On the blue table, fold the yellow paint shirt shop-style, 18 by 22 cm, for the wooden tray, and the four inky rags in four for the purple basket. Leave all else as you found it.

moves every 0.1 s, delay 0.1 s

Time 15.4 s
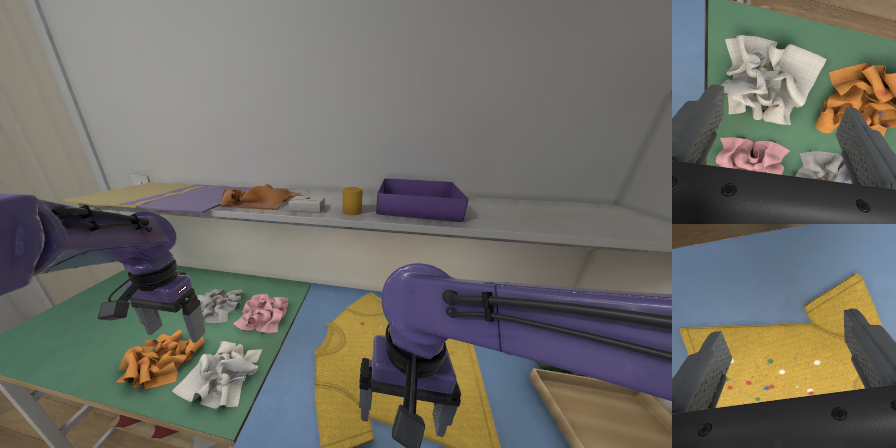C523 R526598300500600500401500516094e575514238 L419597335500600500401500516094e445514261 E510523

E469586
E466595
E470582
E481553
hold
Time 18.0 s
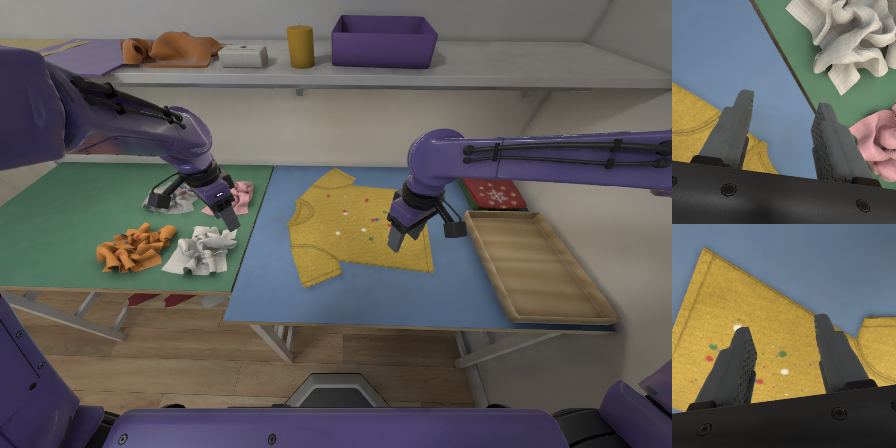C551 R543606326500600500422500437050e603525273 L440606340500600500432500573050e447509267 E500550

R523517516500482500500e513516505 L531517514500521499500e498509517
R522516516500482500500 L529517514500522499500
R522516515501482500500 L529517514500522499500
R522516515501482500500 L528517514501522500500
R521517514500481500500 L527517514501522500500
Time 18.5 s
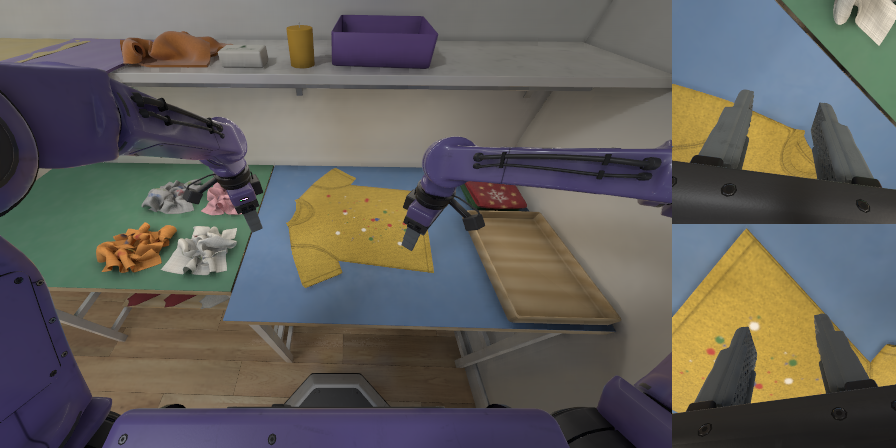C551 R551612332499600500438500421050e609532275 L451612345500600499454501589050e447513274 E500550

R520517514500481499500 L527516514501522500500
R520516515500481499500 L526516513500522500500
R519516514500482500500 L525517513500521500500
R519516514500482500500 L525517513500521500500
R518516513501481500500 L524516513500522499500
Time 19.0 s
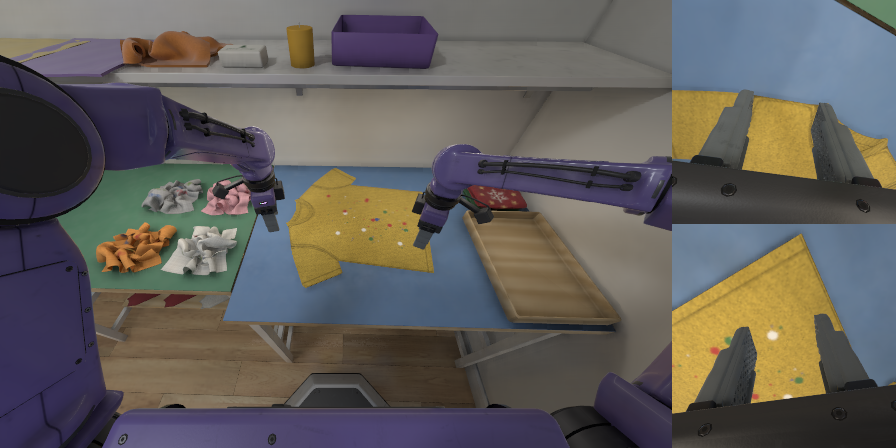C551 R559618337500600499461499408050e612538277 L461619350500600500483500598050e449518281 E500550

R518516513501481500500 L523516513500522499500
R517516513501482500500e508518504 L522515513501521499500
R514513511500485500500e506516504 L518513511501518500500
R510510508500488500500 L514510509501514500500
R506506504 L508506505
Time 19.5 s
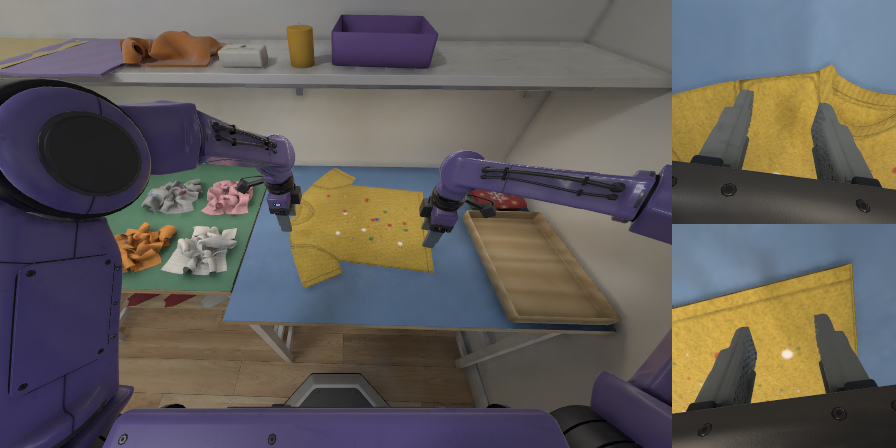C551 R565624342500600500483500401050e615545279 L469624355500600500510500599050e450524287 E500550

R503503502
hold
R500500500
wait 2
R500501500 L500501500
R500503500 L501503500500501500500
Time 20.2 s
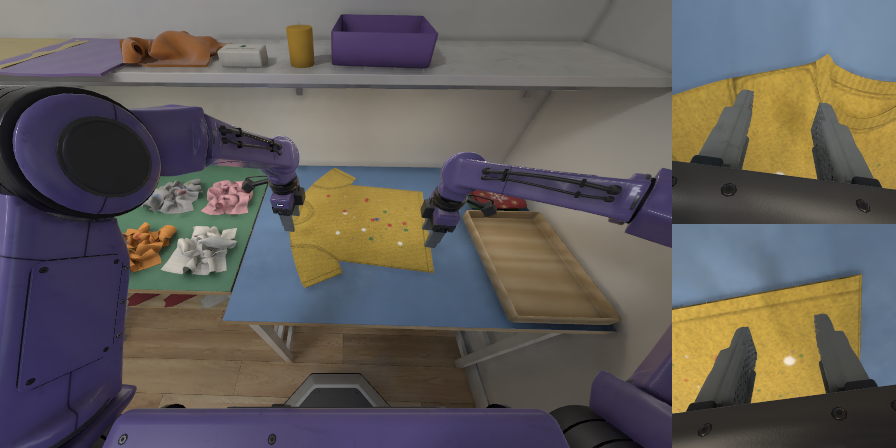C551 R566625343500600500486500401050e615545279 L470625356500600500513500599050e450525288 E500550

R500505499 L501506500
R501507499 L502507500
R501507499 L501507500
R500507499 L501507500
R500507498 L501507500
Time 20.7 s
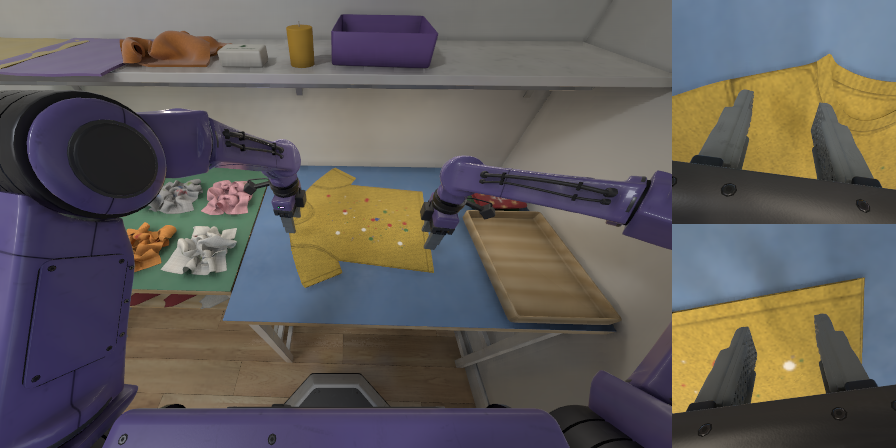C551 R566628343500600500486500401050e615546280 L471628356500600500514500599050e450526289 E500550

R500508498 L501508500
R501508499 L501508500
R501508499 L501508500
R501507499 L501507500
R500507499 L501507500500501500500
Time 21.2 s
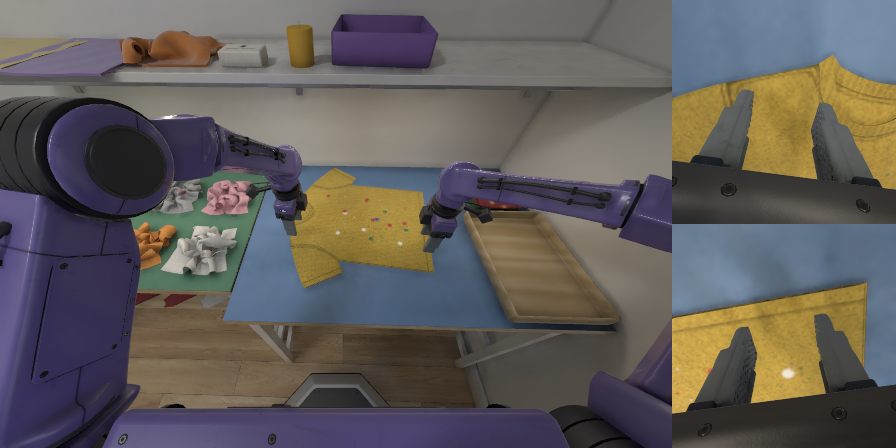C551 R567631342500600500486500401050e615547280 L471631356500600500514500599050e451528290 E500550

R500507499 L501507500
R500508500501500499500 L501508500
R500508500 L500508500
R500507500 L500508500
R500507500 L500507500
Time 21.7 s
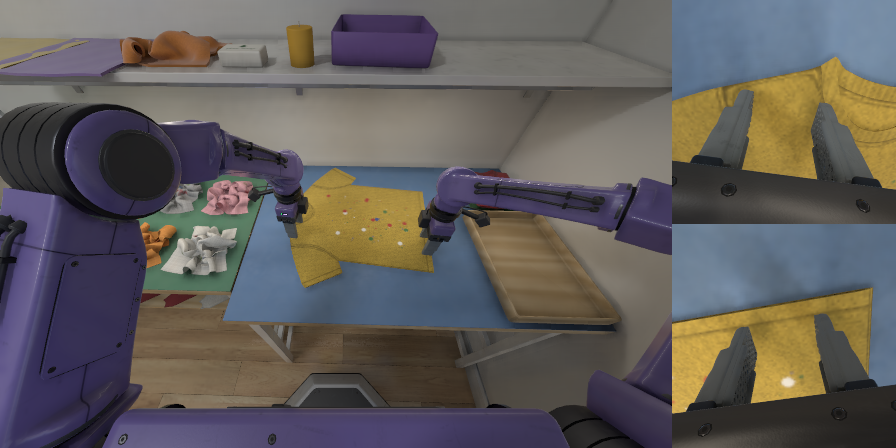C551 R567634342500600500486501401050e615548281 L471634356500600500515500599050e451529291 E500550

R500507500 L500507500
R500508500 L500508500
R500508500 L500508500
R500507500 L500508500
R500507500 L500507500
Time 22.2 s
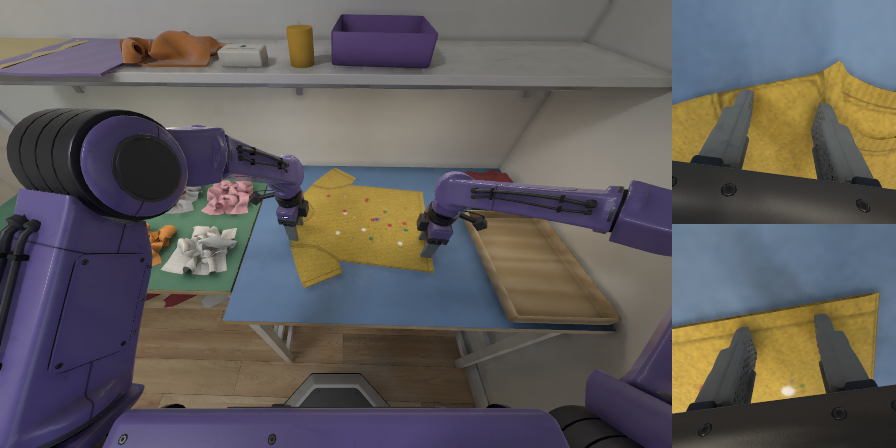C551 R567637342500600501486501401050e615549282 L471637356500600500515500599050e451531293 E500550

R500507499 L500507499
R500508499 L500507499
R500508500 L500508499
R500500500 L500500500
hold
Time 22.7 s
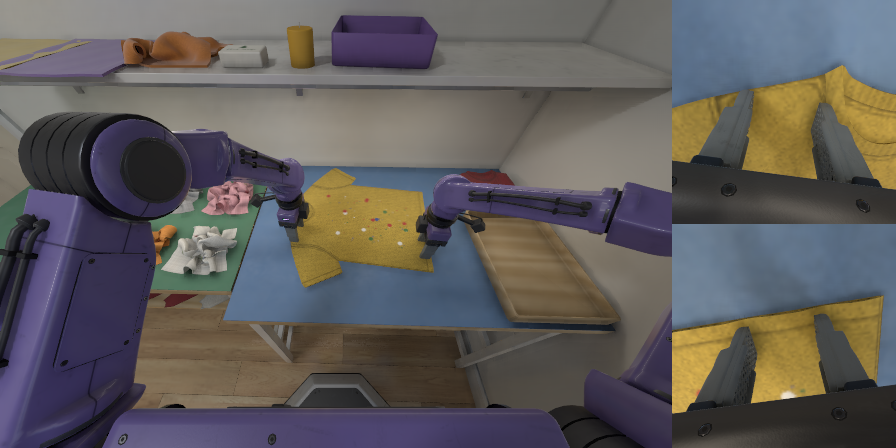C550 R567638343501600501486501401049e615549283 L472638357500600501515499599050e452532294 E500550

hold
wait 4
R500502500 L500502500
L500503500
R500503500
L500503500
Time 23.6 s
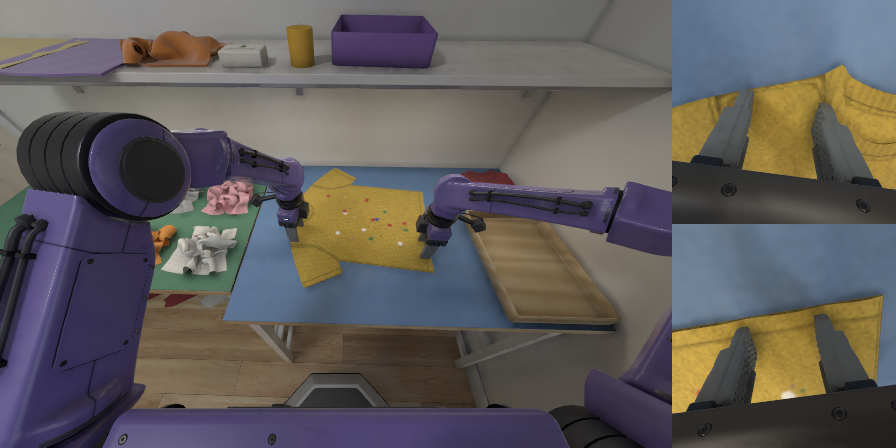C550 R567638342500600501486501401050e615549282 L472638357500600500515500599050e452532294 E500550

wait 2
R500503500499501500490 L500503500500500500490
R500503500499501500490 L500503500500500500490
R501503500500500500490 L500504500499500500490
R501503500500500500490 L500504500499500500490
R501504500500500500490 L500504500499500500490
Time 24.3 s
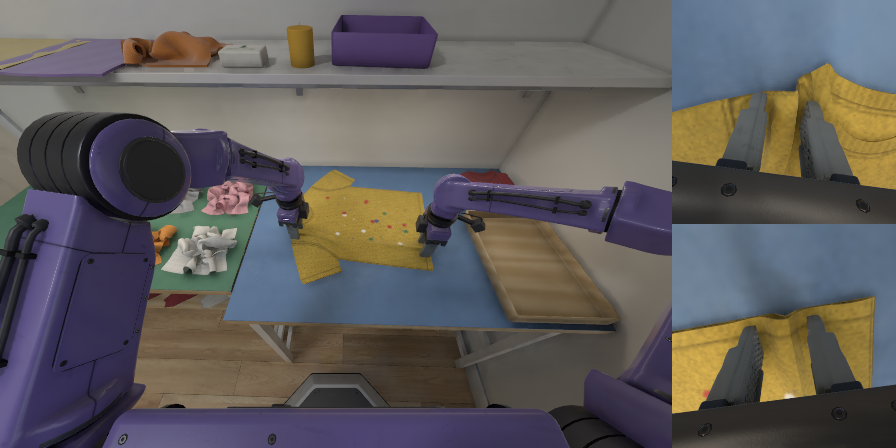C550 R567638342500600501486501401030e615549283 L472638357500600500515500599030e452532294 E500550

R500504500500500500490 L500504500500500500490
R500503500500500500490 L500504500500500500490
R500503500500500500490 L500503500500500500490
R501504501499500500491 L500504500499500500492
R501504501499500500495 L500504500499500500495
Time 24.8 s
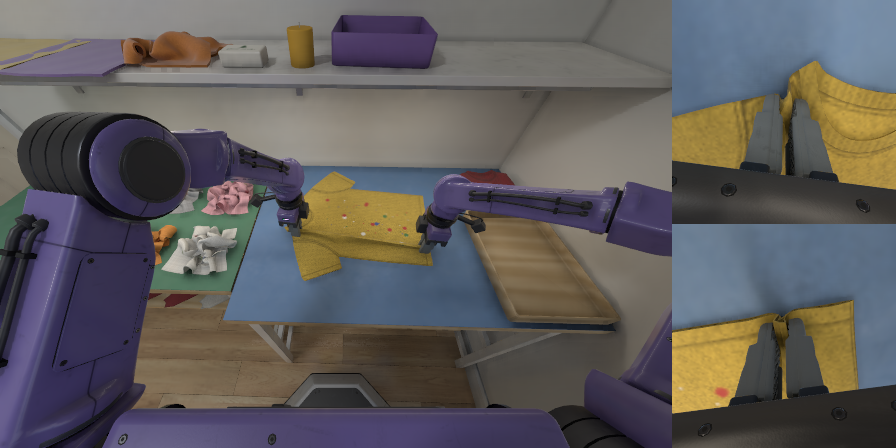C550 R567638342500600501486501401011e615549282 L472638357500600501515499599007e451532294 E500550

R501504501500500500495
R501503501500500500500
hold
R501504501
L500504500500500500490
hold
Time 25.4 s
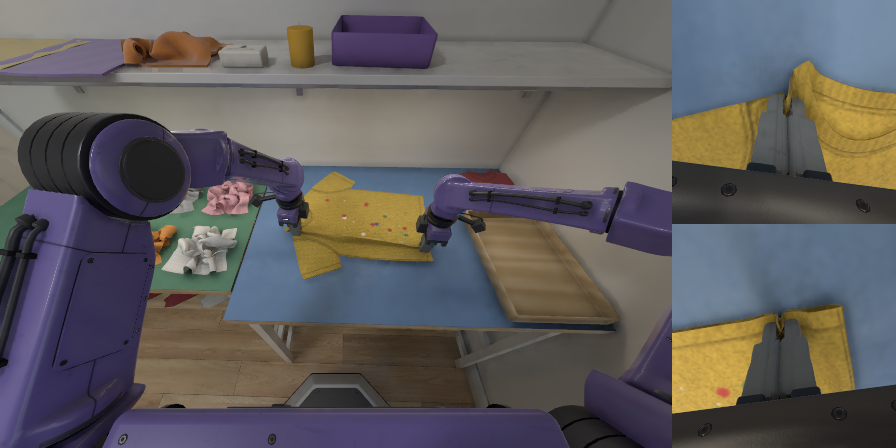C550 R567638342500600501486501401004e615549283 L472638357500600500515500599004e451532294 E500550

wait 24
L500505500
hold
L500504500
hold
hold
hold
hold
hold
L500505500
hold
L500504500
hold
R501505501
hold
R501504501 L500505500
hold
hold
L500504500
hold
hold
R501497499 L499497499499500501500
R501489497 L499488497
R500477494 L498476493
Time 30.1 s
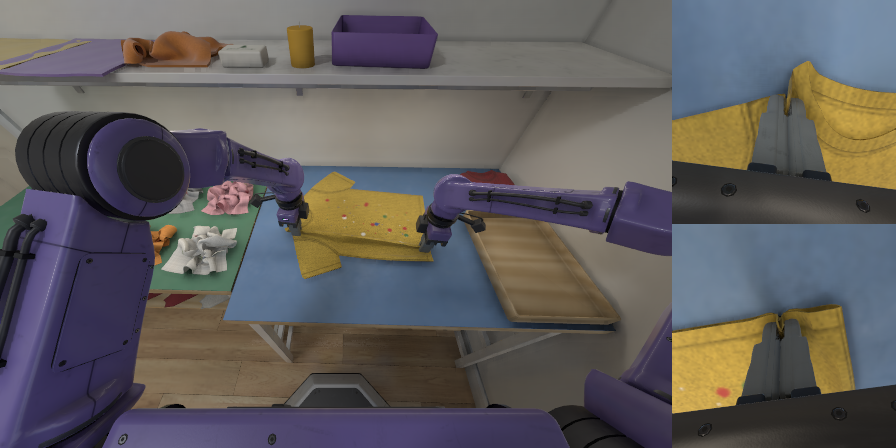C551 R567637341500600500486500401004e615548281 L471637356500600500515500599004e451531292 E500550

R499466490 L497466488499499500500
R498462485 L496462482
R498462482499499500500 L496462478499498500500
R498465481e509491481 L496464475
R498466480499498500500 L496465473499498501500
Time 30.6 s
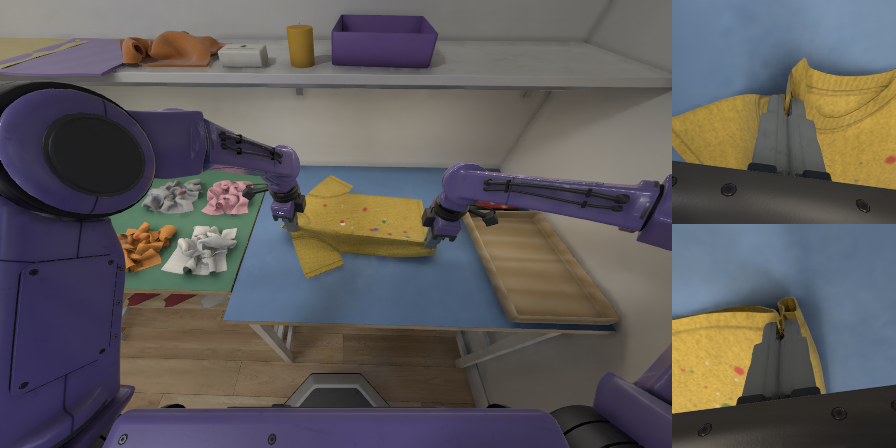C551 R566623336500600500486500401004e618543274 L470623349500600500514500599004e449520284 E500550

R498466479500498500500 L496466472500498500500
R497465479501498500500 L496465473501498500500
R497465480502498499500 L495465474502498500500
R496465481503498499500 L495465474503498500500
R496465481504498499500 L495465475504498500500
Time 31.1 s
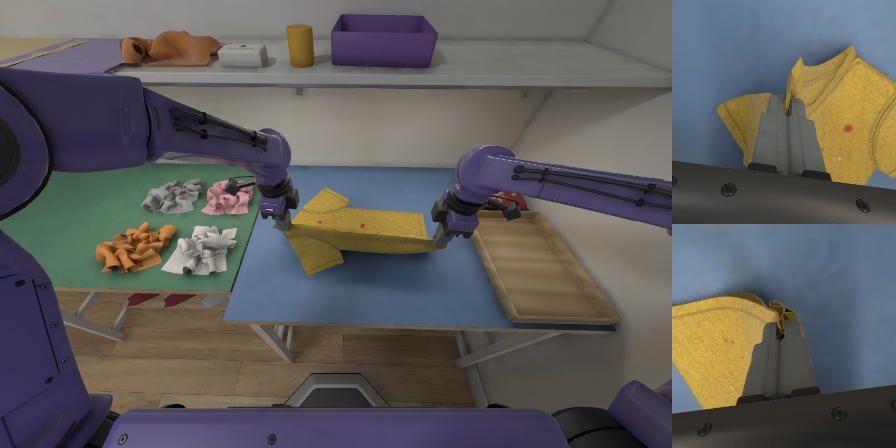C551 R565611329500600502489502401004e621540266 L469611340500600502511499599004e446510270 E500550

R496465481504498499500 L495464475504498500500
R496465480504498500500e508499480 L495464475504498500500e486483459
R495464480504498500500e510506484 L495465474504498499500e456490469
R495464481505498500500e512512488 L495465474504499499500e428500480
R495465481505498499500e510513491 L495465475504499499500e413511489
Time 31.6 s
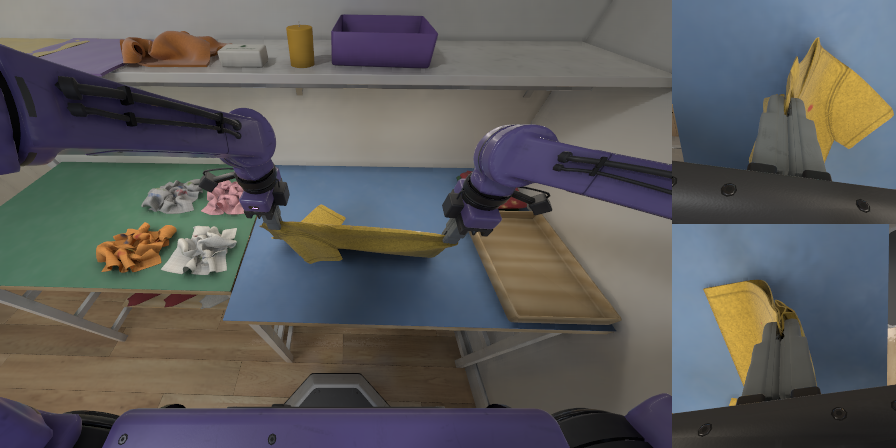C551 R564596321500600508491508401004e624540258 L467597329500600508508492599004e434504255 E500550

R495465481504499499500e509512493 L494464476505498500500e417519492
R496465481504499499500e507510494 L494464476505498500500e428523494
R497465481504498499500e505506494 L495463476505497500500e440525494
R497466480504498499500e504505495 L495464476505497500500e450524494
R497466480504498499500e503504496 L494464475505497500500e458524494
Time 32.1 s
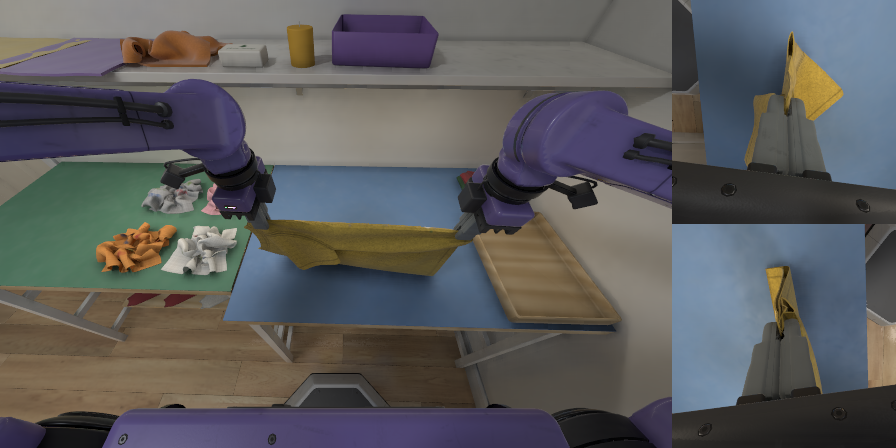C551 R562582313501599515494515401004e628544255 L466582319501599514506486599004e406512252 E500550

R496465480504498500500e502501496 L494465475505498500500e465522494
R496466481504498500500e501499497 L495465474504498500500e471520494
R496466481504498500500e499497497 L496465474504498500500e476517495
R497466480504498500500e499496498 L496465474504498500500e480515495
R497467481504498499500e498494497 L496467474504498500500e484513495
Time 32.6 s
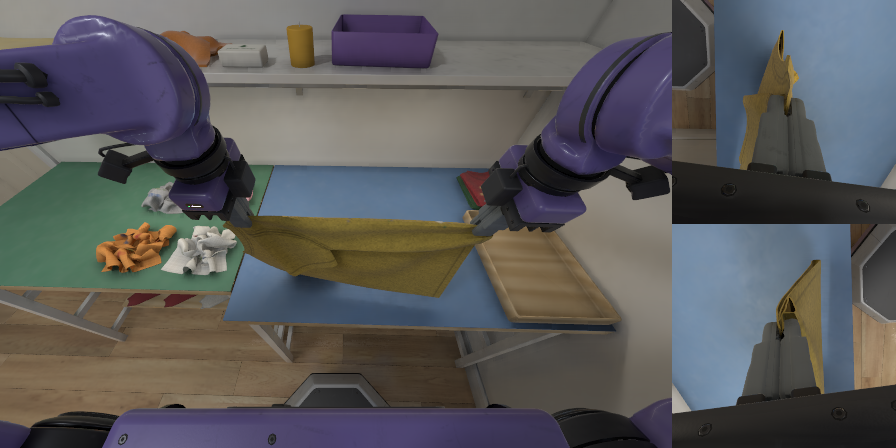C551 R561568305500598521497521402004e628544253 L464568308501598521504479598004e394520249 E500550

R497472483504498499500 L496472478504498500500e488510496
R497478487 L497478483e492507497
R498486492 L498486490e496504499
L499493495
hold
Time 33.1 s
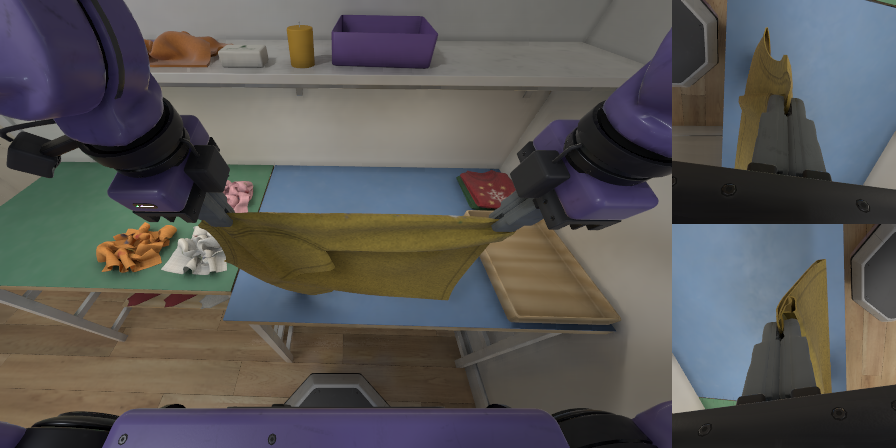C551 R560558300501597526499526403004e627541252 L463558301500597525502475597004e391523248 E500550

hold
hold
hold
hold
hold
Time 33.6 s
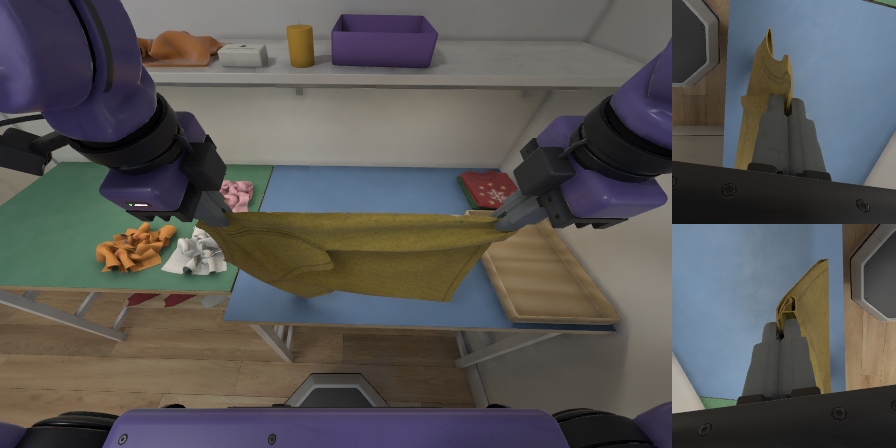C551 R560558300501597525499525403004e627541252 L463558301500597525502475597004e391523248 E500550

hold
hold
hold
hold
hold
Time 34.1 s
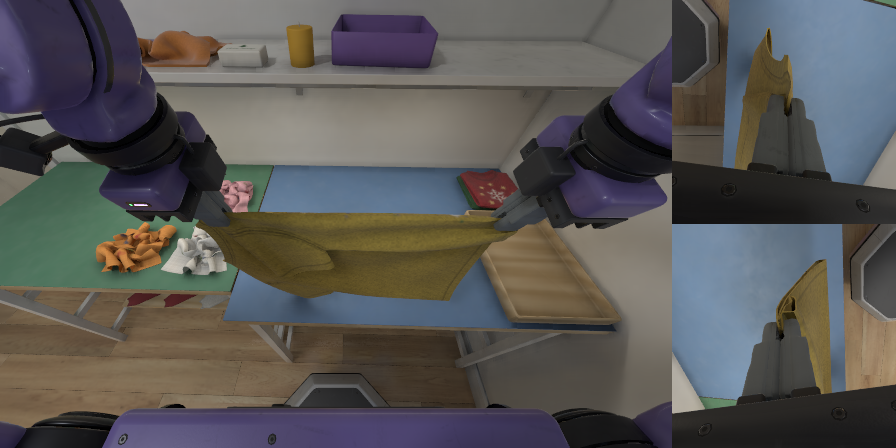C551 R560558300501597525499525403004e627541252 L463558301500597525502475597004e391523248 E500550

hold
hold
hold
hold
hold
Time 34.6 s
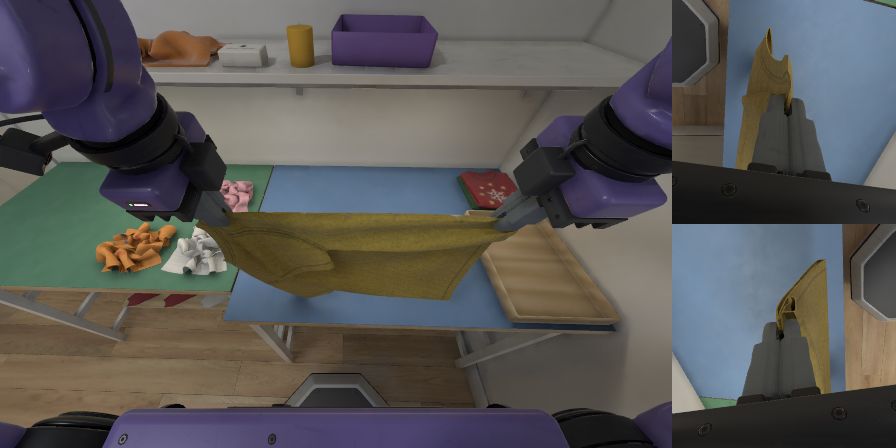C551 R560558300501597525499525403004e627541252 L463558301500597525502475597004e391523248 E500550

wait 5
R501504505501500500500 L500504505501499500500e498504507
R501509510502500500500 L500509511502499500500e496508515
R501516518503500500500 L501516519504499500500e495512522
R501521524504500500500 L501521524504500500500e495513522
R501524527504500500500 L501524527505500500500
R501525528504500500500 L501525528505500500500
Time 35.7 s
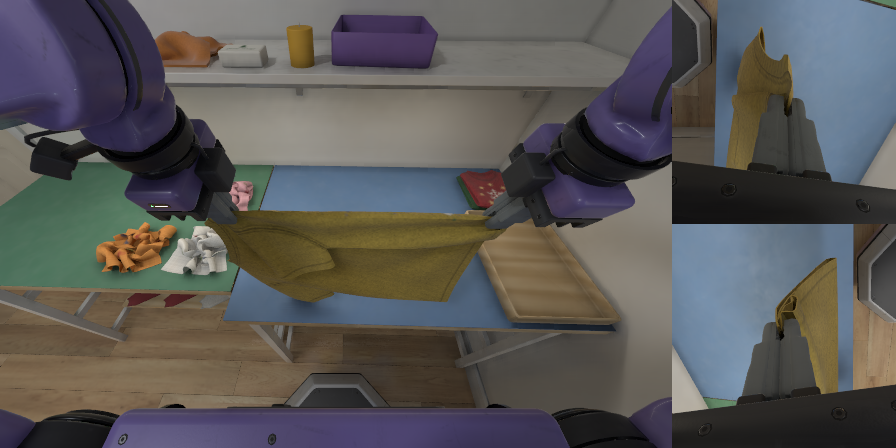C551 R560565306501596529499529404004e628544255 L463564308500596528501472596004e389527255 E500550

R501525528504500500500 L501526529505500500500
R501526529504500500500 L501526529504500500500
R501526529504500500500 L501526529504500500500
R501526529 L500526528504500500500
R501526528503500500500 L500526528504500500500
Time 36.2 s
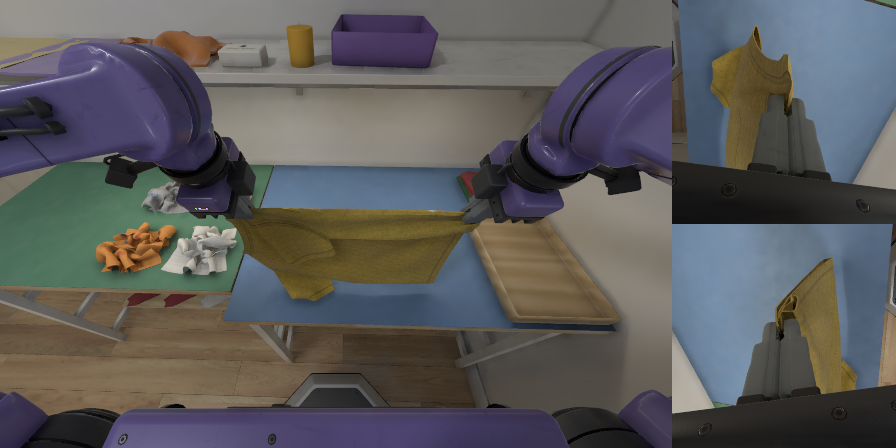C551 R560574317501595533498533406004e628548259 L463574318500595533501467595004e390530261 E500550

R501526528504500500500 L500526528504500500500
R501526528504500500500 L501526528504500500500e502511518
R501526528504500500500 L501526528504500500500
R501526528504500500500 L501526529
R501526528 L500526529504500500500
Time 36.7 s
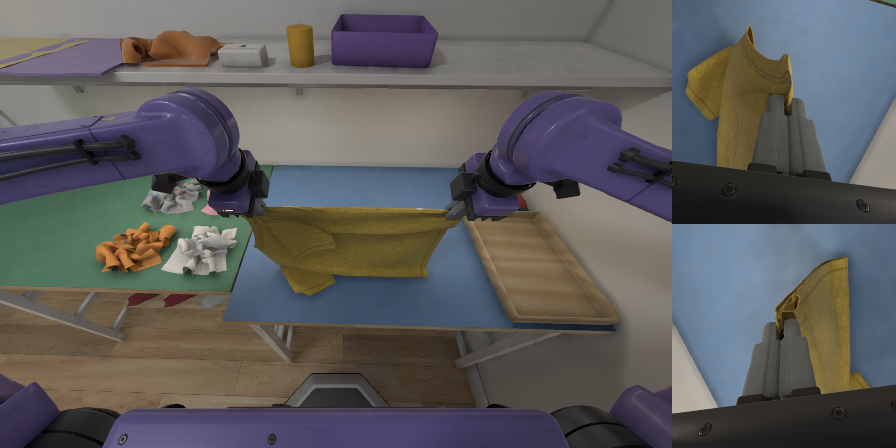C551 R560584328501593536498536407004e628552263 L463584329500593537501463593004e391533268 E500550

R501526529504500500500 L500526528
R501526529e499511512 L500526528504500500500
R501526528504499500500 L500526528504500499500
R501526528504500500500 L500526529504500499500
R501526528 L501527529
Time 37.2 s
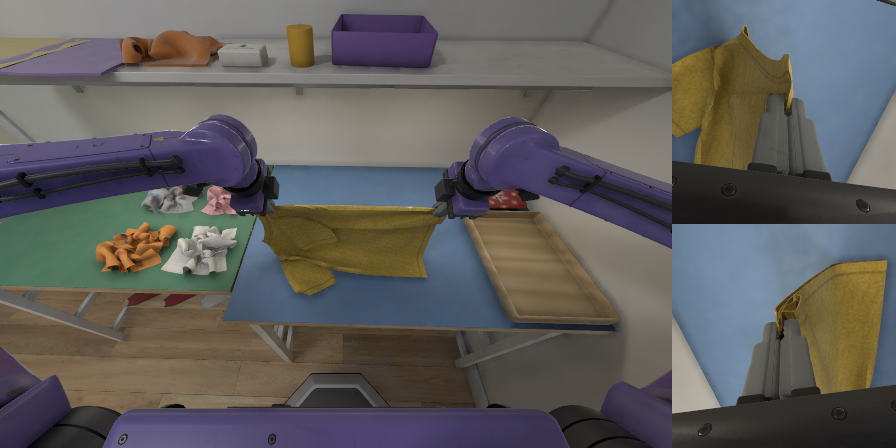C551 R561595339500592540499540408004e627555268 L464595341500591541501459591004e393537275 E500550

R501526528 L501526528502500500500e506513518
R501527528 L501526528
R501527528 L500526527
R501527528 L500527528
R501526527 L500527528
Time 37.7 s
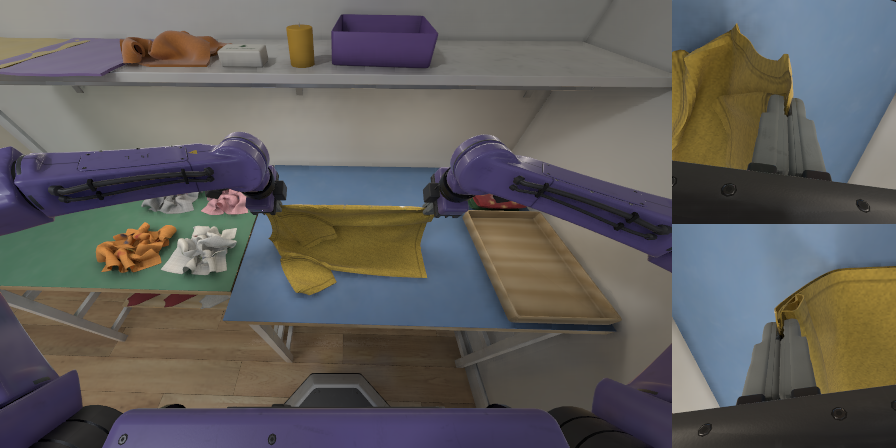C551 R561606351501591542498542409004e624557274 L464606352500591542501458591004e396542282 E500550

R501526527 L501527528
R501526528 L501526528
R501526528e490511517 L500526528
R501525529 L500525529
R501525529 L500524529e512516516
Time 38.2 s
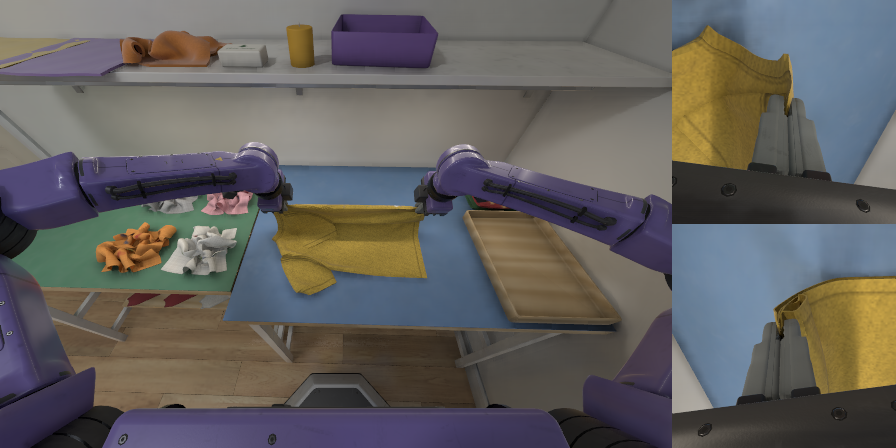C551 R561617363501591542498542409004e620561281 L464617364500591542501458591004e401547290 E500550

R501524530 L501523530e513519517
R501524530 L500523530e514518516
R501523531 L501523531e516517516
R501522531 L500522531e517516515
R501521531 L501522532e518518515
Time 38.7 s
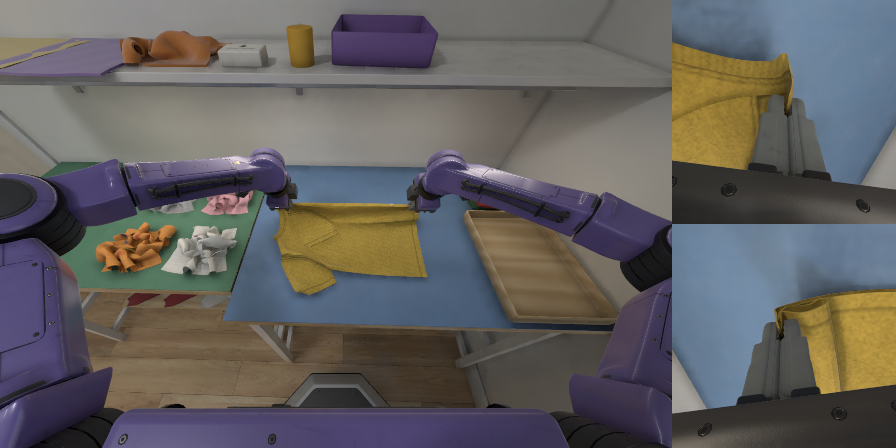C551 R562626374501591542498542409004e614564288 L465626375500591542501458591004e407554296 E500550

R501521531 L501521532
R501520531 L500520531
R501517527 L500516527
R500513521 L500512521
R500507513 L500507513
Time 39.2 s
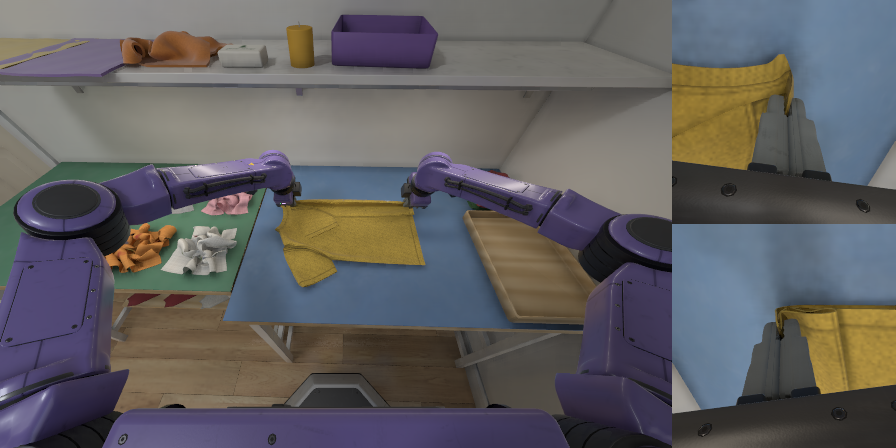C551 R562635386501591542498542409004e607568294 L465635388500591542501458591004e415561301 E500550

hold
hold
L500500501501500500500
hold
hold
hold
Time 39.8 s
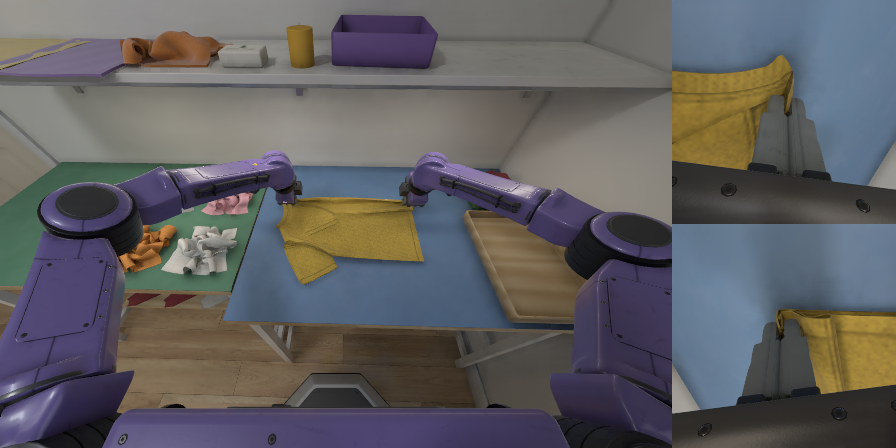C551 R562636388501591542498542409004e605569295 L465636389500590543501457590004e416562302 E500550

R501500501498500500500 L500500501498500500500
R501500502495500500500 L500500502495500500500
R501501503491500500500 L500500503491500500500
R500501504488500500500 L500500504488500501500
R500500504486500500500 L500500505486500501500
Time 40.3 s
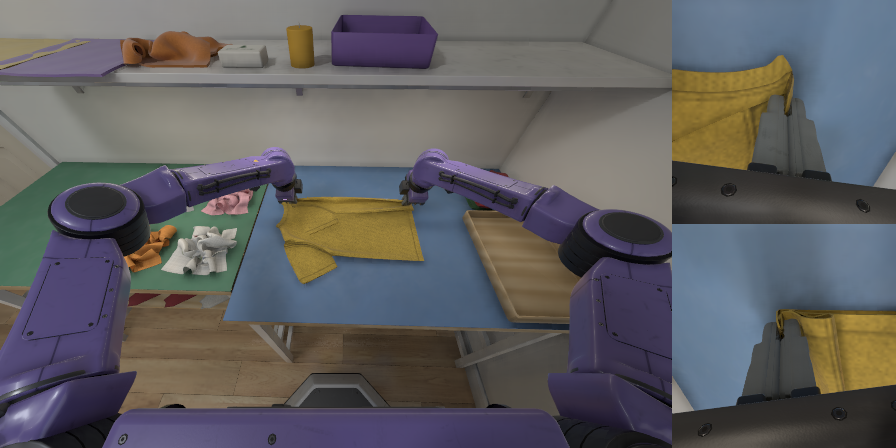C551 R562636389501594535498535406004e602569298 L465636390500594535501465594004e419563304 E500550

R499500504486500500500 L500500505485500501500
R500500504486500501500 L500500504485500500500
R500500504486500501500 L501500504486500500500
R500500504488499500500 L501500503488500500500
R499499503490499500500 L501500502491500500500
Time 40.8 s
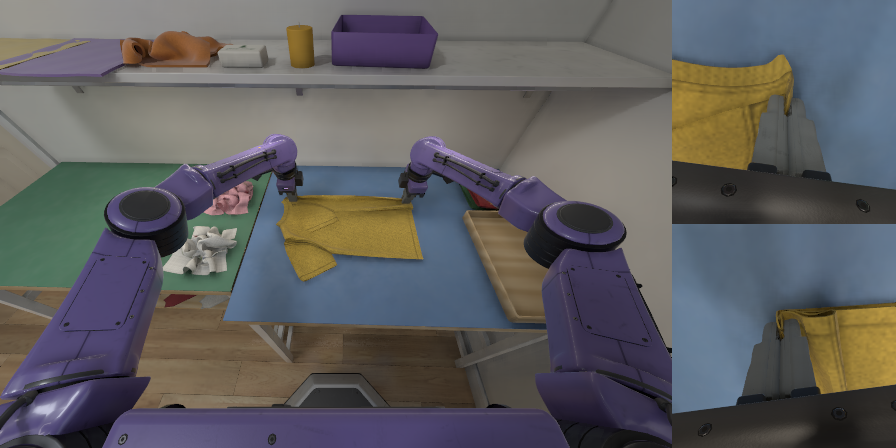C551 R562636391500599516498516401004e591571303 L465636392500599516501484599004e432569307 E500550

L500500501494500500500
R500500500
hold
hold
R500500500
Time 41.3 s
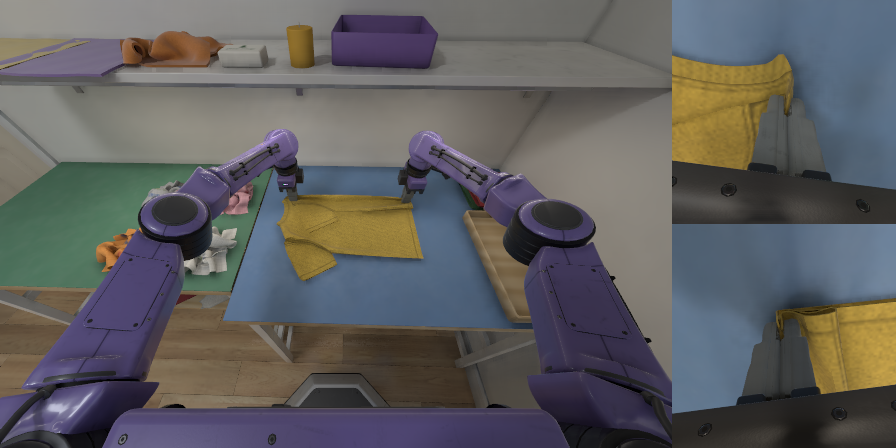C551 R562636391500599511499511401004e586572305 L465636392500599511501489599004e438571308 E500550

hold
R500499500500500500536 L500499500500500500536
R500498501 L500498501
R500497502 L500497502
R500497503 L501497502
R500497503 L501498502
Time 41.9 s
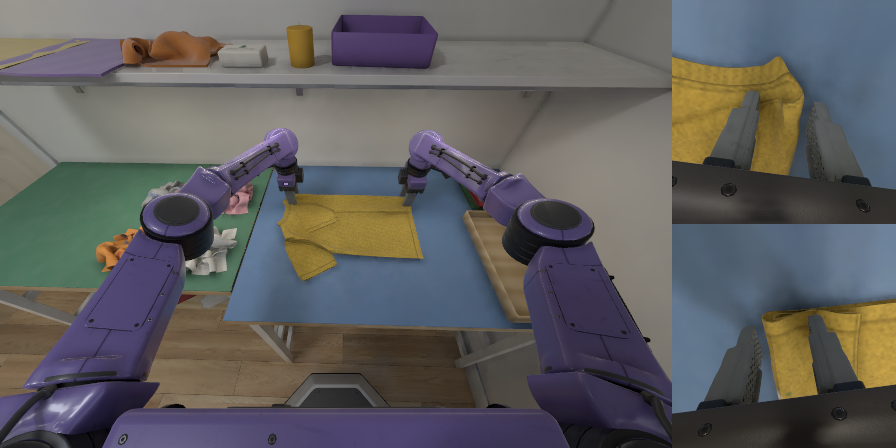C551 R562635391500599511499511401040e585572305 L465635393500599511501489599040e439572308 E500550

hold
hold
hold
hold
R500490496499500500496 L501490496499500500496
R499481491e510491498 L502481490
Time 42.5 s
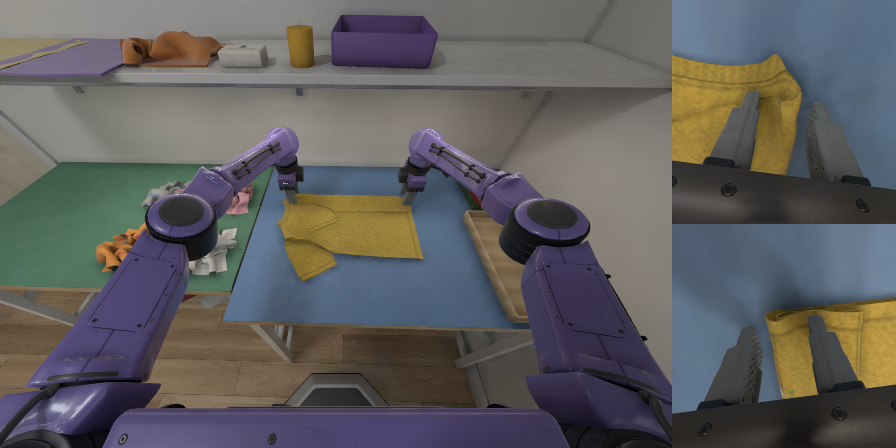C551 R562635392500599511499511401038e585571305 L465635393500599511501489599040e440572308 E500550

R499476481497501499500e519486492 L504474477497501499500
R498477470496501499500e528486488 L506474462496501499500e455473492
R498482462496501499500 L509480450496501500500
R498488458496500500500 L511486443496500500500
R498493457496500500500 L512490440496500500500
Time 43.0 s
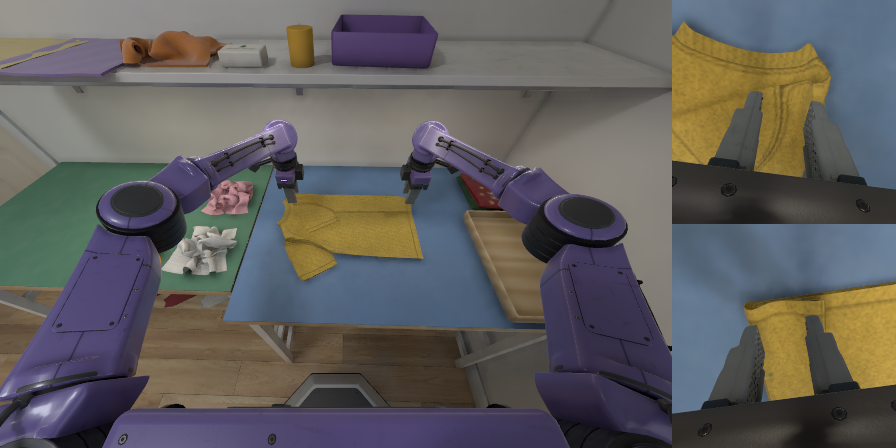C551 R561626381501600507498507400036e596565301 L468626379500600507502493600036e424561304 E500550

R498496456496500501500 L513493439495500500500e467480485
R498498456496501501500 L513496438e471482485
R498499455496501501500 L513498438495501500500e475486486
R498499455496500500500 L513499439e479486487
R497501454496500500500e524498481 L513500439496500500500e483488488
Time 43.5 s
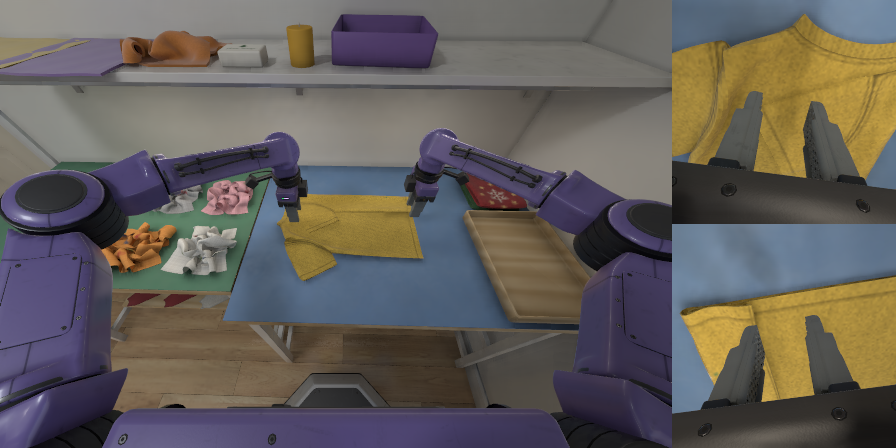C551 R561625365500600503498503400036e608562293 L473624357500600503502497600036e412553298 E500550

R497505455e523501480 L513505440e485490489
R497510455 L514511441e488493491
R498516456 L514518443e491497494
R497519458 L513522447e495499497
R498519464 L511522455e498501499
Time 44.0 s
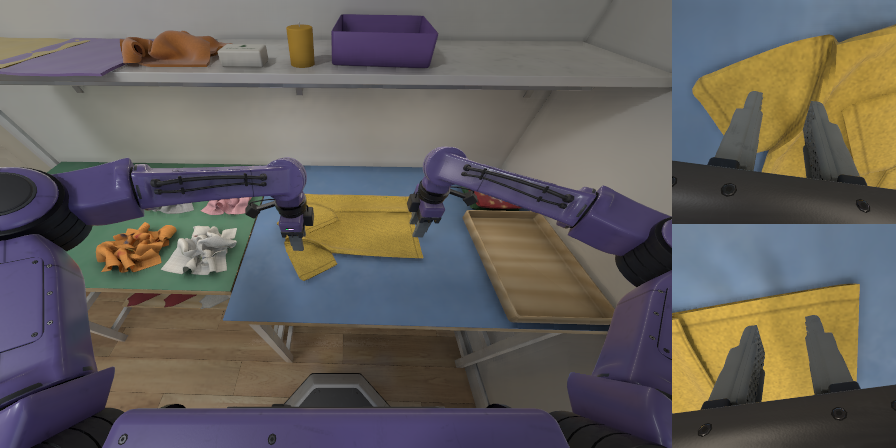C551 R560628347500600501498501400036e617563285 L478627334500600501502499600036e407550295 E500550

R498515473 L509518466e501502501
R499510483 L505511479
hold
hold
hold
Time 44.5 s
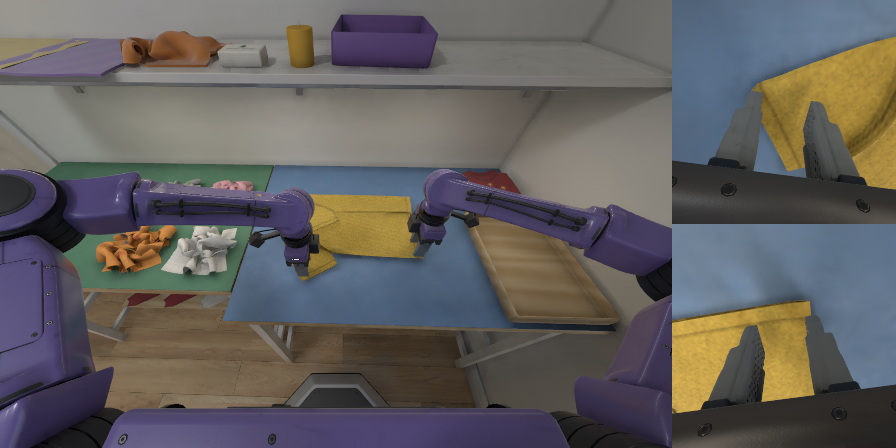C551 R559633339500600500498500400036e620564282 L481633323500600500502500600036e407551295 E500550

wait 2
R500502500 L500502500
R500504500 L500505500
R500507500 L500507501
R500507500 L501508501
R500508500 L501507501
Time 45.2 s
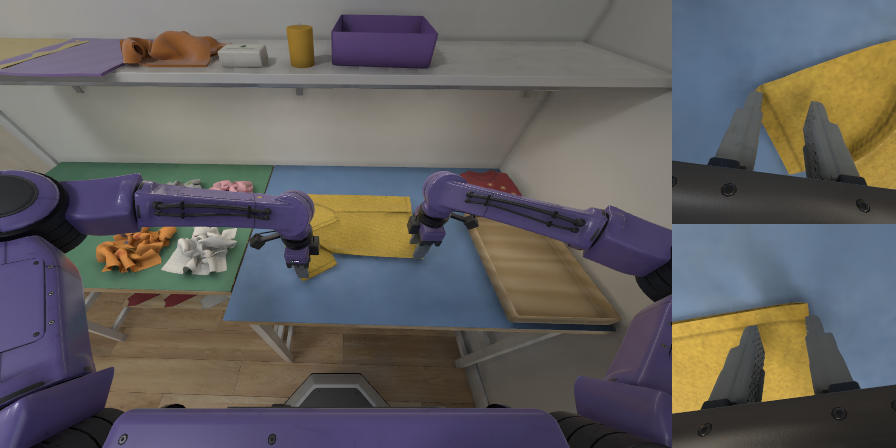C551 R559635339500600500497500400036e619565282 L481635323500600500502500600036e407552295 E500550

R500507500 L501507500
R500507500 L500507500
R500507500 L500508501
R500506500 L500507501
R500504500
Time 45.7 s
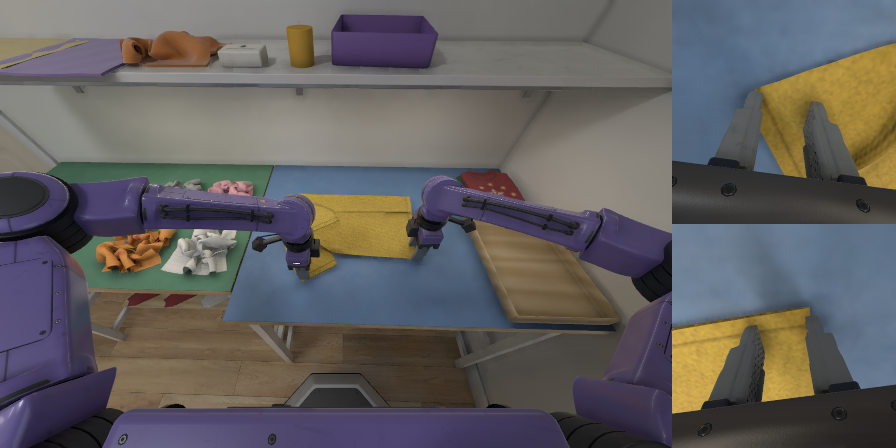C551 R559638339500600500497500400036e619566283 L481638324500600500502500600036e408553296 E500550

hold
R500502500
hold
hold
R500502500500500500490 L500502500500500500490
R500502500500500500490 L500503500500500500490
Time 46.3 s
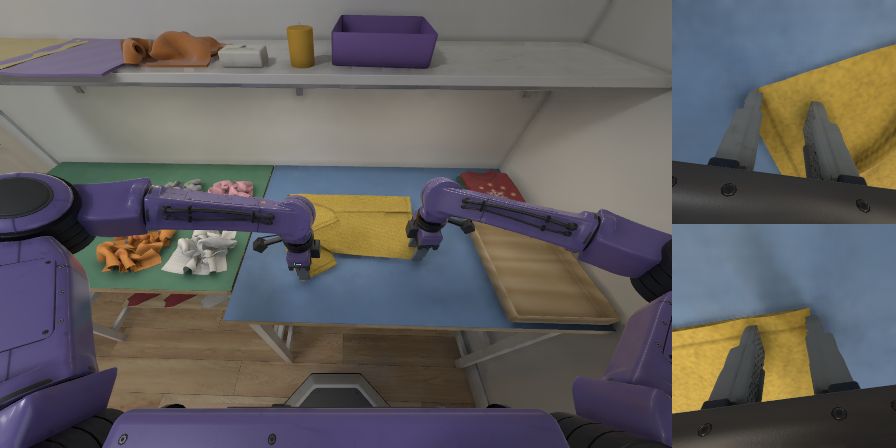C550 R559638339500600500497500400026e619566283 L481638324500600500502500600036e408553296 E500550

R500503500499500500490 L500503500500500500490
R500503500499500500490 L500503500500501500490
R500504500499500500492 L500503500499501501490
R500504500500500500492 L500503500499500501490
L499504500500500500492
